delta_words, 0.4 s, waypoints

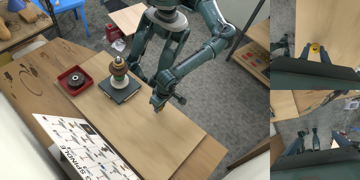R -197 596 977, 0 100 0, -75 0 66, 110. L 134 799 449, 0 100 0, -72 0 -70, 33. Base. Camera 857, 2 83 56, 100 -3 0

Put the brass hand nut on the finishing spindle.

R right 0 L left 24 up 64 away 20 ccw 43 close 4 B500500500
